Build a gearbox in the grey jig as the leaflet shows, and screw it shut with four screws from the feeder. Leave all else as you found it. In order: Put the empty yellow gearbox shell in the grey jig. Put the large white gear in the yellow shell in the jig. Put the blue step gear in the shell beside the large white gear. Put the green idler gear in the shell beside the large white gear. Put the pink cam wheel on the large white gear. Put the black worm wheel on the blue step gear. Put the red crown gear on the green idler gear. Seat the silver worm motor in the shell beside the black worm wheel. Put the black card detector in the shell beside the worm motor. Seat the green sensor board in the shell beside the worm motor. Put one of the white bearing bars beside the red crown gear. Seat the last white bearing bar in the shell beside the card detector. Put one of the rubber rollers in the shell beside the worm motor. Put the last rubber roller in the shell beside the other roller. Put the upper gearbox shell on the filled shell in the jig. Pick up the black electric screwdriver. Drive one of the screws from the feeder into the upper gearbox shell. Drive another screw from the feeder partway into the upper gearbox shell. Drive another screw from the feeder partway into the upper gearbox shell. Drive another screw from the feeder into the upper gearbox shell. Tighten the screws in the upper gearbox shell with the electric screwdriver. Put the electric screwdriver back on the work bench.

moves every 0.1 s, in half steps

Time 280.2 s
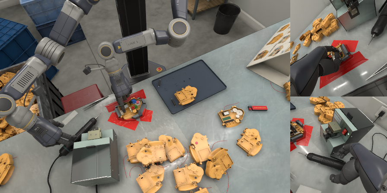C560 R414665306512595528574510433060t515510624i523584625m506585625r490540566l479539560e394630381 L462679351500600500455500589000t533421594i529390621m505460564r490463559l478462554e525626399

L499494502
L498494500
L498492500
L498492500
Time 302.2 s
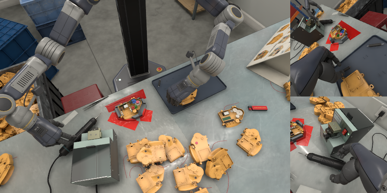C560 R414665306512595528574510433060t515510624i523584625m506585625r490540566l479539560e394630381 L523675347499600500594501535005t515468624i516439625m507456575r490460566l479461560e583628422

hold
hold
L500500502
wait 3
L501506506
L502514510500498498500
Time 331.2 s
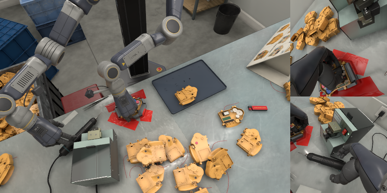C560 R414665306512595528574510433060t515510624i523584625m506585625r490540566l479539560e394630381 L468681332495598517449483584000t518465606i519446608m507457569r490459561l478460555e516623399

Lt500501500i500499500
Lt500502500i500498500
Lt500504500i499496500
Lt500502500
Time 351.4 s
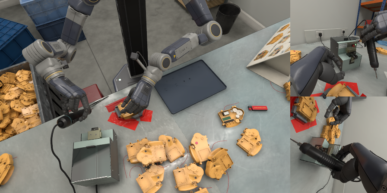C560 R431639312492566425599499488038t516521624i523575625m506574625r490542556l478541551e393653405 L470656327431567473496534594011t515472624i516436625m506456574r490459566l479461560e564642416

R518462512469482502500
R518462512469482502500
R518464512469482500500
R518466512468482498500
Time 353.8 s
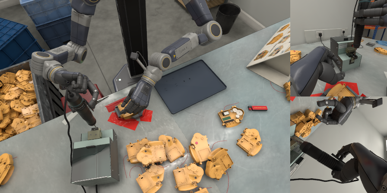C560 R445620311530500405595501530038t515522624i524576625m506575626r490543556l478541551e402662411 L469656327431567473496534594012t515472624i515434625m506457574r490459566l479461560e564642416

hold
R500496502
R500498502
R498504500
R498510499
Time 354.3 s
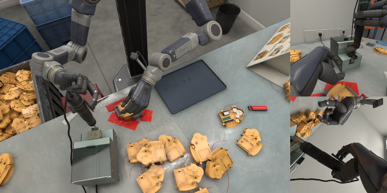C560 R444621310530500405595501530038t515522624i524576625m506575626r490543556l478541551e402662411 L469656327431567473496534594012t515472624i515434625m506457574r490459566l479461560e564642416

R498510500t499514497
R500506502
R501502504
R501500504
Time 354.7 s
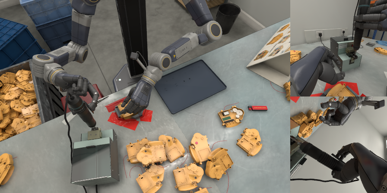C560 R444622310530500405595501530038t515522624i523576625m506575626r490543556l478541551e403662412 L470656327431567473496534594012t515472624i515434625m506457574r490459566l479461560e564642416

hold
hold
hold
hold
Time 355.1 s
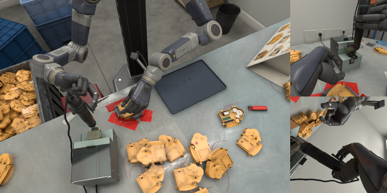C560 R444622310530500405595501530038t515522624i523576625m506575626r490543556l478541551e403662412 L469656327431567473496534594012t515472624i515434625m506457574r490459566l479461560e564642416

hold
hold
R502496501
R503488503
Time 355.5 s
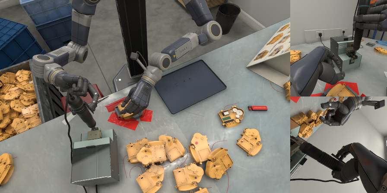C560 R444622310530500405595501530038t515522624i523576625m506575626r490543556l478541551e403662412 L469656327431567473496534594012t515472624i515434625m506457574r490459566l479461560e564642416

R501474504
R501466504
R501476504
hold
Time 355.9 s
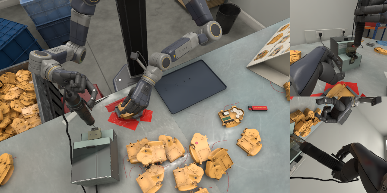C560 R444618310530500405595501530038t515522624i523576625m506575626r490543556l478541551e401661410 L469656327431567473496534594012t515472624i515434625m506457574r490459566l479461560e564642416

hold
hold
Rt501513497
R503500503
R505508505
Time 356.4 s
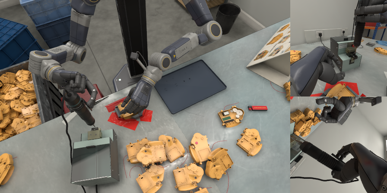C560 R444618310530500405595501530038t516522624i523576625m506574626r490543556l478541551e401661410 L469656327431567473496534594012t515472624i515434625m506457574r490459566l479461560e564642416

R505514505e502504510
R503512503e500504508
R501508504
hold
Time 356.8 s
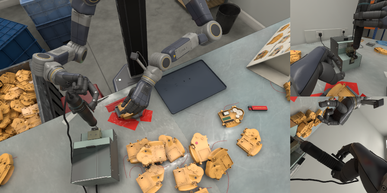C560 R445621310530500405595501530038t516522624i523576625m506574626r490543556l478541551e402662412 L469656327431567473496534594012t515472624i515434625m506457574r490459566l479461560e564642416

Rt498514497m500493498
hold
hold
R500496502
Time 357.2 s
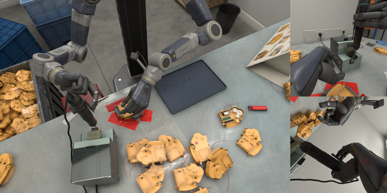C560 R445621310530500405595501530038t516522624i524576625m506574626r490543556l478541551e402662412 L469656327431567473496534594012t515472624i515434625m506457574r490459566l479461560e564642416

R498496500
R496498501
R497498503
hold
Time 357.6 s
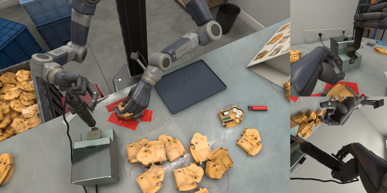C560 R444621310530500405595501530038t516522624i524576625m506574626r490543556l478541551e402662412 L469656327431567473496534594012t515472624i515434625m506457574r490459566l479461560e564642416

hold
hold
Rt499517496i499492499m500491497
R503496503t499518496m500490497
hold
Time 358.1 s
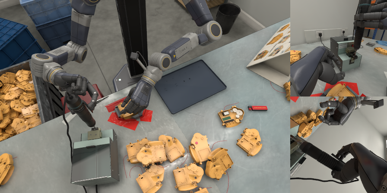C560 R444621310530500405595501530038t516522624i523575625m507574626r490543556l478541551e402662412 L469656327431567473496534594012t515472624i515434625m506457574r490459566l479461560e564642416

R505496503
hold
hold
hold
Rt499519495i499491499
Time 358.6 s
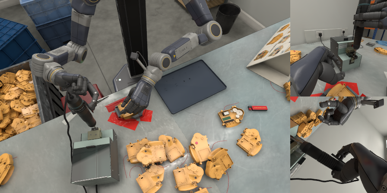C560 R444621310530500405595501530038t516522624i523575625m507574626r490543556l478541551e402662412 L469656327431567473496534594012t515472624i515434625m506457574r490459566l479461560e564642416

hold
R501498506t500510498i500496499m500495498
Rt500499500i500501500m500499500
Rt500501500i500499500m500499500
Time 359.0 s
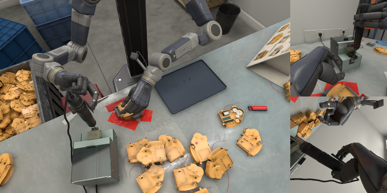C560 R444621310530500405595501530039t516521624i524576625m507575625r490543556l478541551e402662412 L469656327431567473496534594012t515472624i515434625m506457574r490459566l479461560e564642416

Rt499501500i500499500
Rt498506499i500498500m499497499r500498510l501498508
Rt499512498i500495499m499494498r500498507l501498506
Rt499517497i499493499m499492498r500499503l501499503
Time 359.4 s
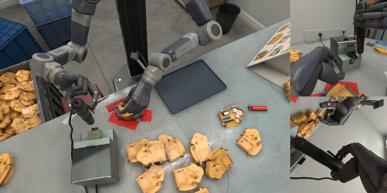C560 R444621310530500405595501530040t517520624i524576625m506575626r490541563l479539557e402662412 L469656327431567473496534594012t515472624i515434625m506457574r490459566l479461560e564642416

Rt499514497i499495499r500500497l500501498
Rt498513497m500493498
Rr500500497l500501498
Rr500501497l500501498
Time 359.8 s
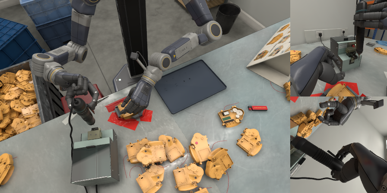C560 R444621310530500405595501530039t517521624i523575625m507575626r490541560l478540554e402662412 L469656327431567473496534594012t515472624i515434625m506457574r490459566l479461560e564642416

hold
Rr500501498l500501498
hold
hold
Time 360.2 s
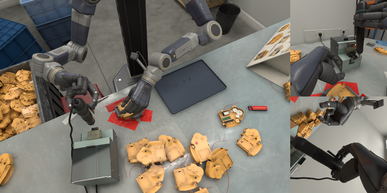C560 R444621310530500405595501530039t517521624i523575625m507575626r490542557l478542552e402662412 L469656327431567473496534594012t515472624i515434625m506457574r490459566l479461560e564642416

R501484504t498514497i500494499m500492498r499501499l500500499
R500472506
R500468508498500499500
R502472508494500493500t498515497m499491498
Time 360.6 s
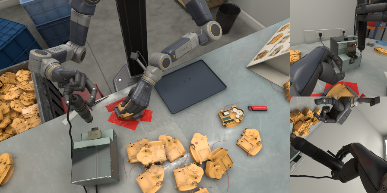C560 R444616311530498405595500530039t517521624i524575625m507575626r489543556l478542551e401661411 L469656327431567473496534594012t515472624i515434625m506457574r490459566l479461560e564642416

R504480507491500490500t498516496i499493499
R502490508489500488500
R501498504491502490500
R502504500494502493500
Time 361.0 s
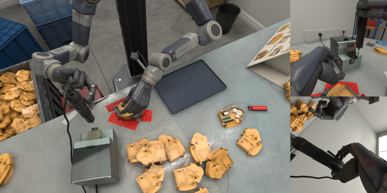C560 R444615312529490405595494530039t516521624i524575625m506575626r489543556l478542551e404663413 L469656327431567473496534594012t515472624i515434625m506457574r490459566l479461560e564642416

R505506497495500497500
R504506493
hold
hold
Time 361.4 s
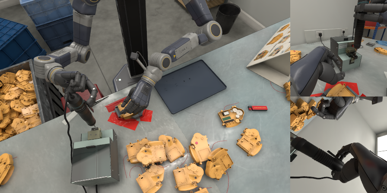C560 R444616310529488405595494530039t516521624i524575625m506575626r489543556l478542551e405664413 L469656327431567473496534594012t515472624i515434625m506457574r490459566l479461560e564642416

hold
hold
hold
R502500501
R502502500
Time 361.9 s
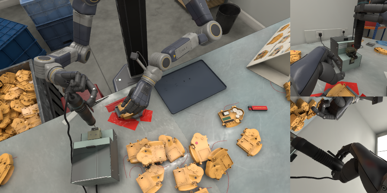C560 R444617310529488405595494530039t516521624i524575625m506575626r489543556l478542551e405664413 L469656327431567473496534594012t515472624i515434625m506457574r490459566l479461560e564642416

R504502499
hold
R504500501
hold
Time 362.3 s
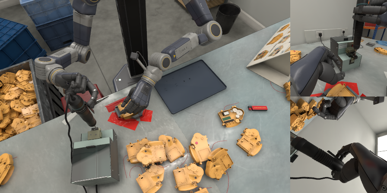C560 R445617309529488405595494530039t516521624i524575625m506575626r489543556l478542551e406664413 L469656327431567473496534594012t515472624i515434625m506457574r490459566l479461560e564642416

R502500501
hold
hold
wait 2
R502498501
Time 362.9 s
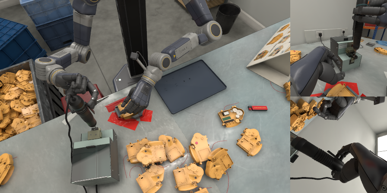C560 R445618309529488405595494530039t516521624i524575625m506575626r489543556l478542551e406664413 L469656327431567473496534594012t515472624i515434625m506457574r490459566l479461560e564642416

R502500501
R503502503
R501502504
R501502504
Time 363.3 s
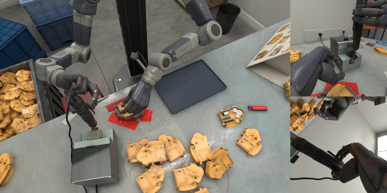C560 R445618309529488405595494530039t516522624i523575625m506575626r489543556l478542551e406664413 L469656327431567473496534594012t515472624i515434625m506457574r490459566l479461560e564642416

Rt500516497m500490497
hold
hold
Rt500514497i500495499m500492497
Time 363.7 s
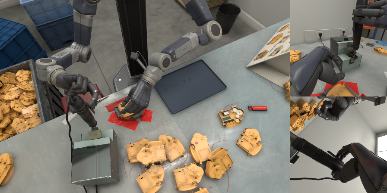C560 R445618309529488405595494530039t515521624i523575625m506575625r489543556l478542551e406664413 L470656327431567473496534594012t515472624i515434625m506457574r490459566l479461560e564642416

Rt500512498m500493498
R500500502502500501500t500511498i500496500
R500502502507500502500t501510499m500494499
R500502502507498502500t501509499i500497500
R500504502507498502500
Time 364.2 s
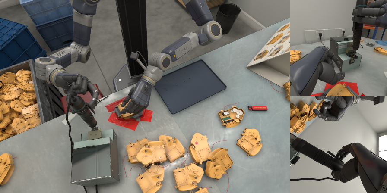C560 R445619309530492405595493530040t515521625i523576626m506576626r489543556l478542551e405664412 L470656327431567473496534594012t515472624i515434625m506457574r490459566l479461560e564642416

R500504502507500502500t501508498m500493498
R500506502507500504500
R502506501507500504500
R502506501507500502500t503508499m500494499
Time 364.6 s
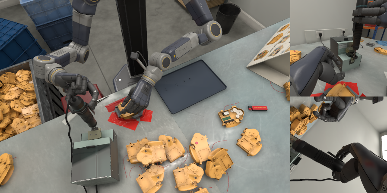C560 R445619309530497405595494530040t513521624i523575625m506575625r489543556l478542551e404663411 L470656327431567473496534594012t515472624i515434625m506457574r490459566l479461560e564642416

R500506502509498502500t504508499e487492497
R500506502509498504500t505508499l501500501
Rr500500501
hold
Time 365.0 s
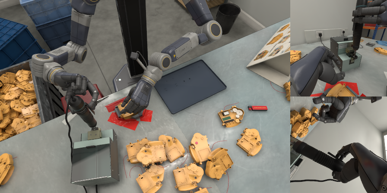C560 R445619309530501405595494530040t513520624i523575625m506575626r489543557l478542552e402661411 L470656327431567473496534594012t515472624i515434625m506457574r490459566l479461560e564642416

hold
R502508501
R500510502
R500510502
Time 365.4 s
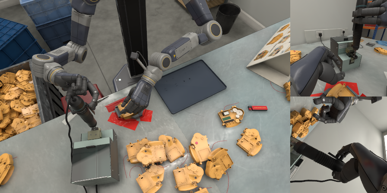C560 R445620309530501405595494530040t513520624i523575625m506575626r490543557l478542552e402661411 L470656327431567473496534594012t515472624i515434625m506457574r490459566l479461560e564642416

R500510502
hold
Rt505509499
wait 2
R502504501t505513498i499495499m500493498
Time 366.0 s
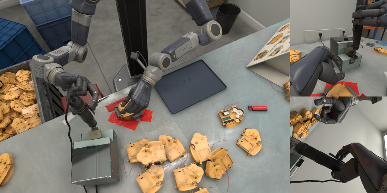C560 R445621309530501405595494530040t515521624i523575625m506575626r490543557l478542552e402662411 L470656327431567473496534594012t515472624i515434625m506457574r490459566l479461560e564642416

Rt505517496i499493498m500491497
R502502501i499493499r500500499l500500499
R500500502m500490497
R500496502
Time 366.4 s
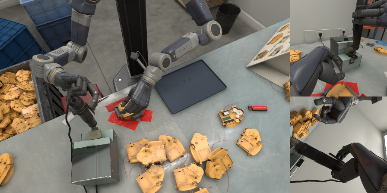C560 R445620309530502405595494530039t516521624i523575625m506575625r490543557l478542551e402662411 L470656327431567473496534594012t515472624i515434625m506457574r490459566l479461560e564642416

R502494501
R503492503
R503488505
R501484504t501517497r500501499
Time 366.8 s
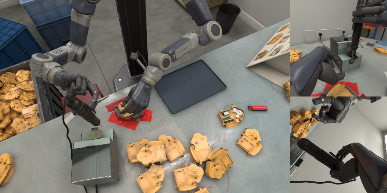C560 R445619309530502405595494530038t521521624i523575625m506574625r490543556l478542551e402661410 L469656327431567473496534594012t515472624i515434625m506457574r490459566l479461560e564642416

R501482504t496517497m499492498
R501482504
R501482504
hold
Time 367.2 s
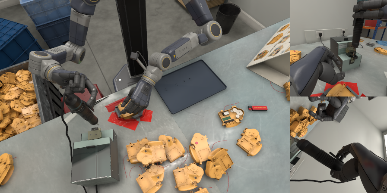C560 R445616309530502405595494530038t519521625i523575625m506574625r490543556l478542551e401660409 L469656327431567473496534594012t515472624i515434625m506457574r490459566l479461560e564642416

R503494503
Rt497517496m500492498
hold
hold
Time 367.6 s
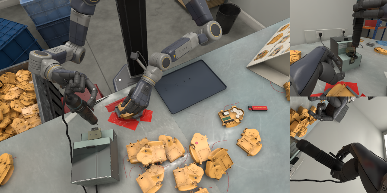C560 R445616309530502405595494530038t518521625i523575625m506574626r490543556l478542551e401660409 L469656327431567473496534594012t515472624i515434625m506457574r490459566l479461560e564642416

Rt496517496i500493499
hold
R499500504496500501500
R498502507493500504500
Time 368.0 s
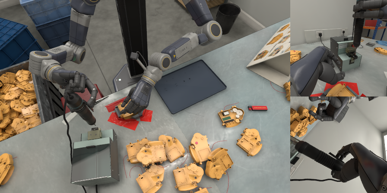C560 R445616309530501405595495530038t516522625i523575625m506575626r490543556l478542551e401660409 L469656327431567473496534594012t515472624i515434625m506457574r490459566l479461560e564642416

R498506509491502504500
R498508509491502504500
R500508506493500504500
R501508504
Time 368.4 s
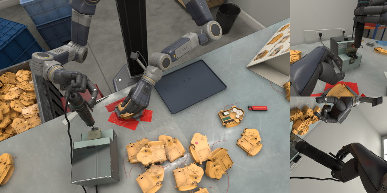C560 R444618310530496405595499530038t516522625i523575625m506575626r490543556l478542551e403662412 L469656327431567473496534594012t515472624i515434625m506457574r490459566l479461560e564642416

R501506504
hold
hold
R501486504 L496486499
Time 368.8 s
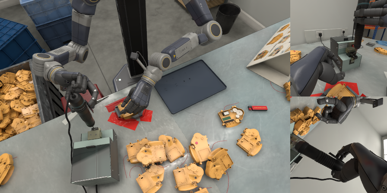C560 R444619311530496405595499530038t516522625i523575625m506575626r490543556l478542551e403662412 L469656327431567473496534594012t515472624i515434625m506457574r490459566l479461560e564642416

R500476506500498500500 L488472495
R497480505500492500500 L477456489
R495488503500484500500 L468448481500502500500
R492492502500480498500 L462450472
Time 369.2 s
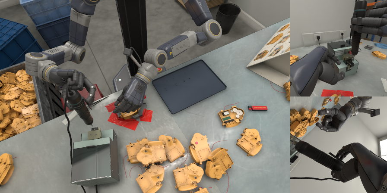C560 R443616311538496407593499538038t516522625i523575625m506575626r490543556l478542551e401660409 L463646323430567473497534594012t515472624i515434625m506457574r490459566l479461560e561636410

R492494500500480498500 L462460462
R494496500500480500500e480478478 L463472458
R494496501500480500500 L464480455
R494496501500484498500 L466486457
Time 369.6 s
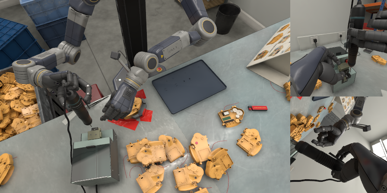C560 R442615311551496414586498551038t516522625i523575625m506575626r490543556l478542551e397655404 L455641313430567474497534594012t515472624i515434625m506457574r490459567l479461560e551628402

R497494503500488498500 L470488462e457466476
R503494503501494498500 L477490475e467474484
R509496504503498495500 L484494487e475486492
R512500505504500493500 Le487496497
